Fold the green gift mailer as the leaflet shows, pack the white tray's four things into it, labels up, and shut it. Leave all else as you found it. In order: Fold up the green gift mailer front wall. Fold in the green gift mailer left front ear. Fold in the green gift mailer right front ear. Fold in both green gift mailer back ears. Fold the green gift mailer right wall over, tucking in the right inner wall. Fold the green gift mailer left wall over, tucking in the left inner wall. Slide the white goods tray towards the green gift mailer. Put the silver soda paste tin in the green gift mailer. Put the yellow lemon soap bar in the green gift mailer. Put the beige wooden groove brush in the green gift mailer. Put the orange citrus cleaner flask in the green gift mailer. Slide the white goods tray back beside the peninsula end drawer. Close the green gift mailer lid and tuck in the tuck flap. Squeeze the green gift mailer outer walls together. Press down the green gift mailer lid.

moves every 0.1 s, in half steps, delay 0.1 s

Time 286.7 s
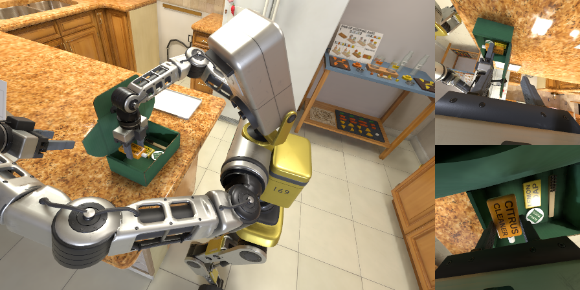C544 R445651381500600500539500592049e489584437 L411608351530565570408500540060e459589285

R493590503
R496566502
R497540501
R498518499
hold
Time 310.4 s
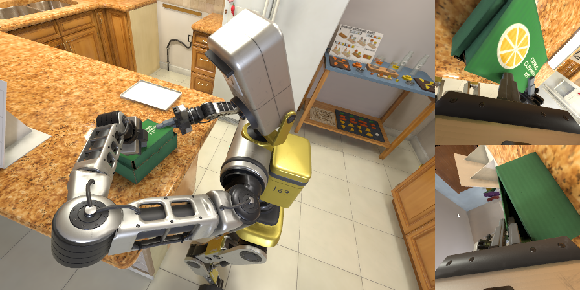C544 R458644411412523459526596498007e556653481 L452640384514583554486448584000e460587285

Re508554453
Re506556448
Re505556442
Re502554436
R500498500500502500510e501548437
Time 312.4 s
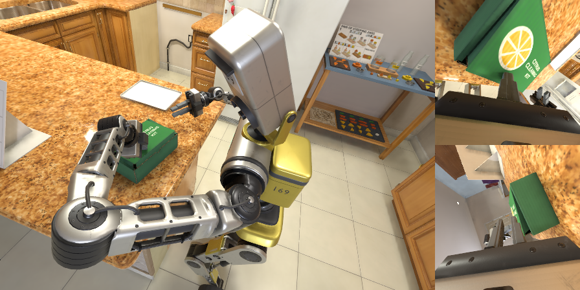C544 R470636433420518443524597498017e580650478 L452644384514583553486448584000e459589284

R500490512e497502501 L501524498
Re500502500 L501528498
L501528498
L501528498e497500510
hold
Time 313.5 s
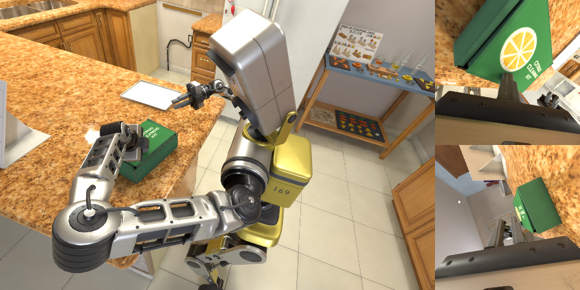C544 R470632438421517442523597497017e579650478 L453646384513582555487446583000e460589284

hold
hold
R507524485528484496483 L499490495498504499500
R518548471556470492500 L492458486504508505500
R525558466567464490500 L474460463517524518500
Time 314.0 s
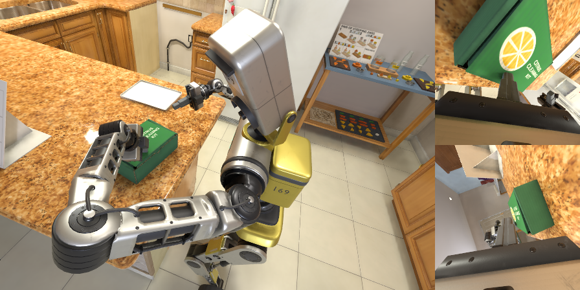C544 R470636436425527439525596512000e578649480 L452644383514582555489446583000e460589283

R527556467567464490500e470400550 L461488437524542529500
R519550472557468490500e465406542 L457508432523544531500
R514544481547474491500e460460523 L461510441521540527500
R510542483539480493500e453522504 L468512448519538526500
R495552466524488496500 L468528448519536526500
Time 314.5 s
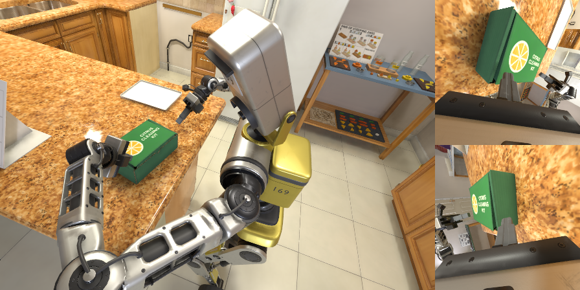C544 R476649429446564445521573565000e570630490 L443642368516573566529433568000e466600268

R481560454 L470548449520534524500
R486540466 L481572470512522514500
R494514487e491516495 L496582495e497544501
R493504489e485516493 L510558518499502502500e493534507
R487504478e474526489 L513524524
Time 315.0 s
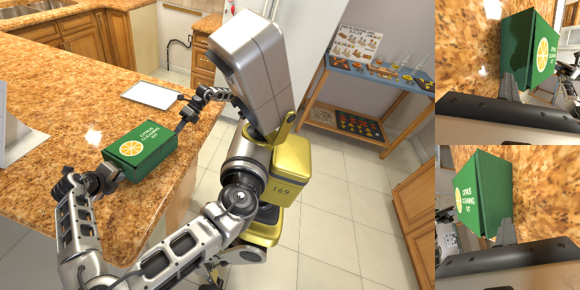C544 R473659421449569448519568571000e560641487 L438658361520568570551431552000e469611263

R489502479e474524489 L513504522
R492500486 L509500515
R495500492
hold
hold
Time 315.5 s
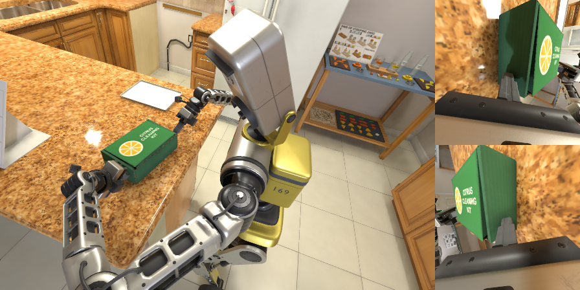C544 R471659418449569449520567571000e555646485 L440659364519569570551432553000e467613265

R494494494494500494500 L504492509498502492500
R492484498489500487500 L500484512493502484500
R486474501485498479500 L493472515489500477500
R482466503481498474500 L490466517485500470500
R479464504478500470500 L487462518483502466500
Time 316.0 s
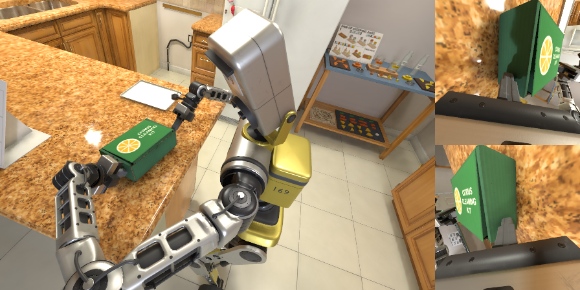C544 R469655419458571444528569567000e550646485 L438655365528571565542430558000e464612268

R478464505478500468500 L486462519483502466500
R477466507478500468500 L482464522482500468500
R474468508478500470500 L479468522482500468500
R474472508480500471500 L481470524484500469500e473482575
R474476508480500471500 L482474522485500470500
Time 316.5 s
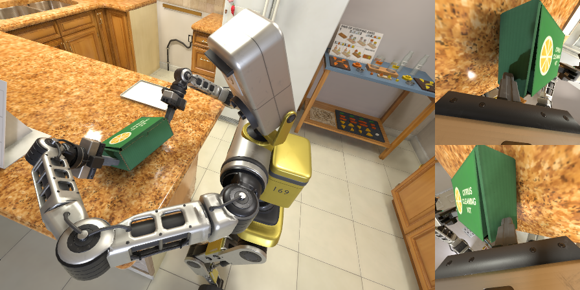C544 R464647423479569431549569554000e536644483 L432647368549570552522432570000e455608285

R474480508481500474500 L482476522486500473500
R474482508484500476500 L482480522488500474500
R478486505486500480500 L483484520490500478500
R482492503489500484500 L487488518493500481500
R488496500492502490500 L496492514
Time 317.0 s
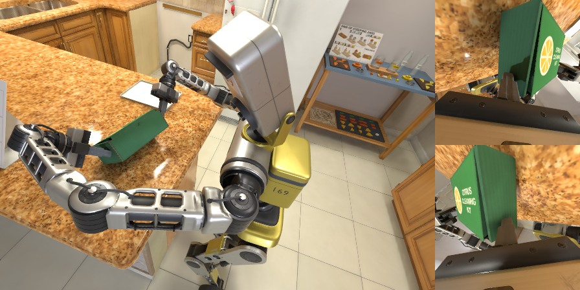C544 R458642426494562422563563545000e524643479 L427642372564563543507439579000e451606305

L503496511499500497500
L504498509501500498500
hold
hold
R505506489504500509500 L512504503506500509500
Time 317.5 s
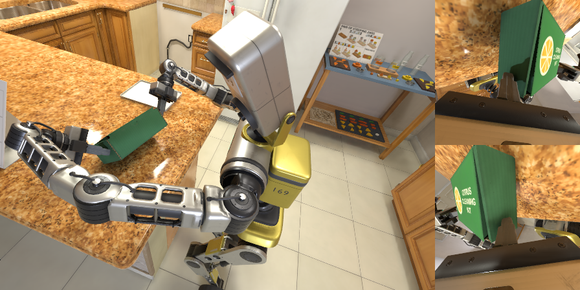C544 R457641426495561421566562544000e523642479 L426641372566562542505440580000e450607310

R514512485509500520500 L523510497511500516500
R521518480512500526500 L530516493516500524500
R525522478515500530500 L531520491520502529500
R526524476517500534500 L534522490521502531500
R525524478517500534500 L534524490521500531500
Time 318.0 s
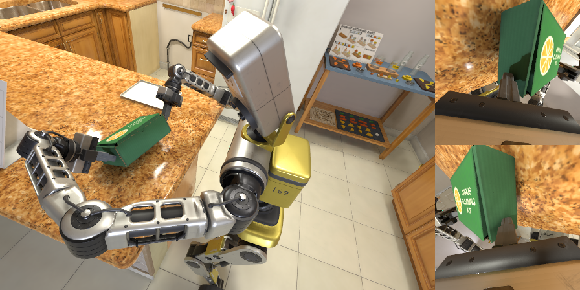C544 R462646423483568429553568551000e530644481 L431646369553569550518434573000e453607293

R524526480517500534500 L531526491521500531500e528508428
R521528480517500534500 L530528493521502531500e532508433
R519530481517498534500 L526528495522502530500e531510442
R516530482515498530500 L524530496521502527500
R514526485514498527500 L520526498518502525500
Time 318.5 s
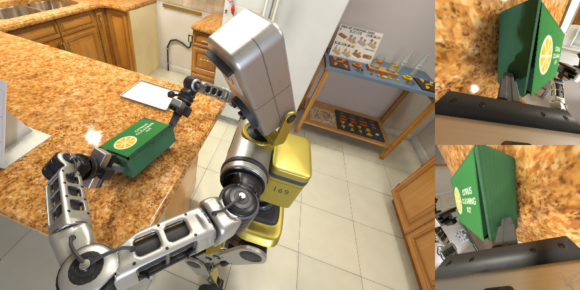C544 R468654420462571441532570564000e545645484 L437653365532571562538430560000e461609274

R511522486513500524500 L519524500514502523500
R507520488510500522500 L515520502512500519500
R506516490506498518500 L512516503511500513500
R505508496 L508508502507502507500
R504502500 L504502498
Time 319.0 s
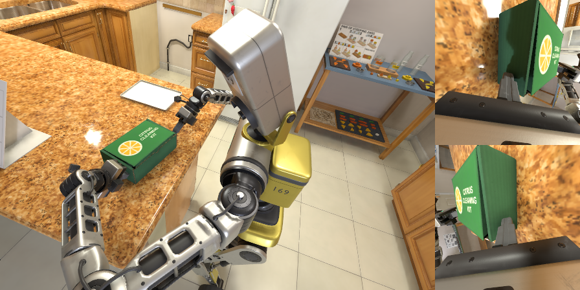C544 R471659418449569448520568571000e554645485 L440659364519569570550432553000e467613265

R510498511 L497500489
R516490524500500500540 L489490479
R524472541500500500540 L487456476
R530458551500500500540 L488428481
R531454549500500500540e561414519 L498430499496494495500
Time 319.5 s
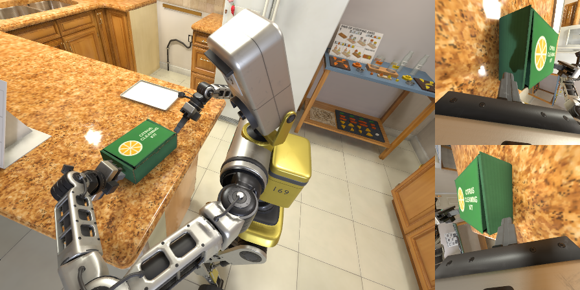C544 R475655425449569448519568571000e562638488 L438653360520568570551431552000e469612263

R526458542500500500540e550440507 L508446514490488489500
R524460541500498500540e536494494 L518460528486480484500
R526454549500500500536 L531476549480468479500e481462528
R528454550 L543488568473458472500e470450550
R516474531 L547494576470454468500e465448561
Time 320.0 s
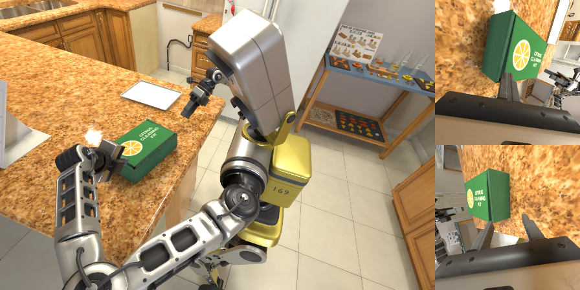C544 R483643437449568448519568571060e574630489 L443641367517574565530434569000e466605266

R505494510 L545500572472454469500e468450567
L538516561477460472500e473462563
R500500500 L531530545482470480500e479478553
L516528524492484490500e489494526
L505520508e496502507
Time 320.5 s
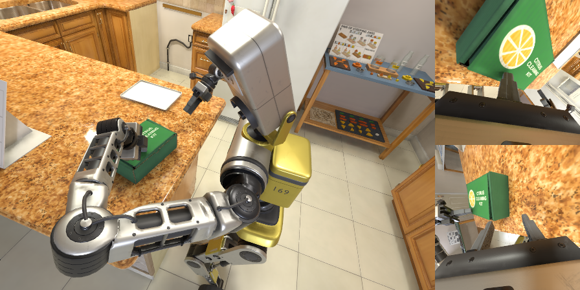C544 R484641440449568448519568571060e575633488 L453645383515584552489449585000e459593283

L501518498501500498500
L501518498
L500516500
L500516500
hold
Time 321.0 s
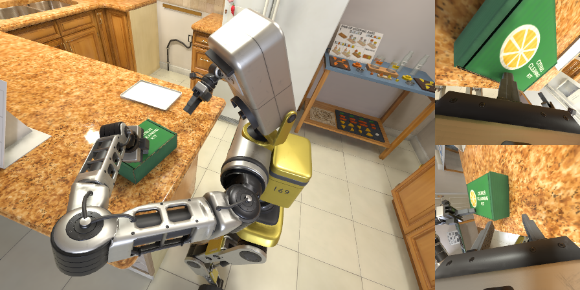C544 R484641439449568448519568571060e575633488 L453648383515583554488448584000e458594284

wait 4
R500500500
hold
R500500500
hold
hold
L498476496
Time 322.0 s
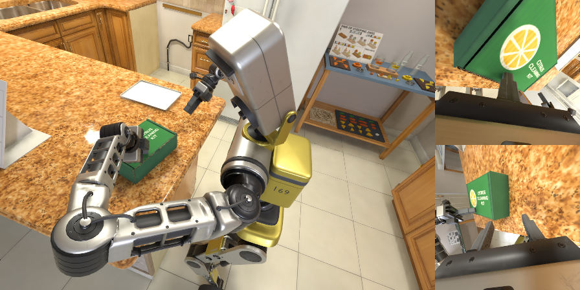C544 R484641439449568448519568571060e575634487 L453648383515583554488448584000e458595284

L495442490498500499540
L481432470500500500540
L469446444500500500540
L460462431500500500533e526498453
L458470427
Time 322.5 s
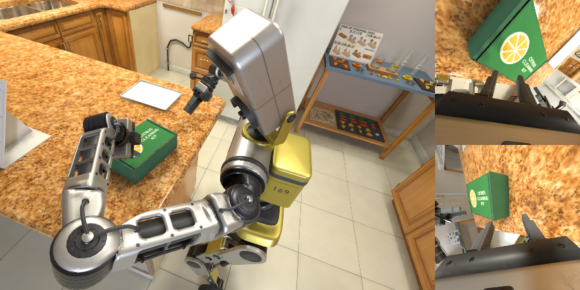C544 R484641439449568448519568571060e575634487 L448635375515583553487448585054e461592278

L458472427
L460474431
L475484457
hold
hold
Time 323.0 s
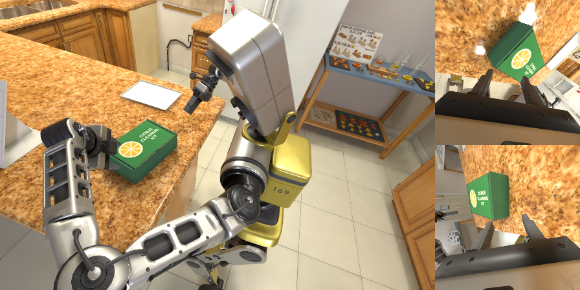C544 R484641439449568448519568571060e575634487 L439629359515583553488448585060e467594269

L499502502
hold
hold
hold
hold
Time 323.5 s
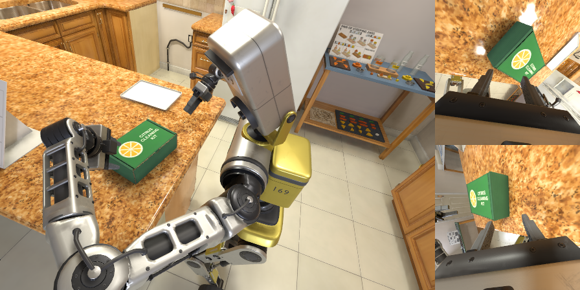C544 R484641439449568448519568571060e575634487 L439630360515583553488448585060e467594269

hold
hold
hold
hold
hold
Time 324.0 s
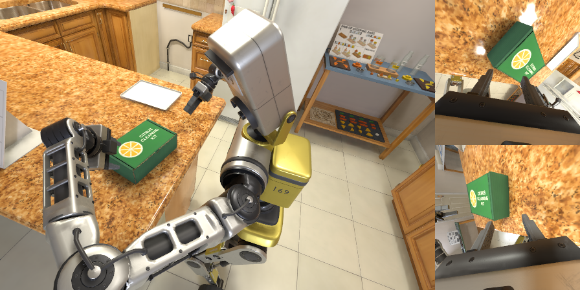C544 R484641439449568448519568571060e575634487 L439630360515583553488448585060e467594269

done
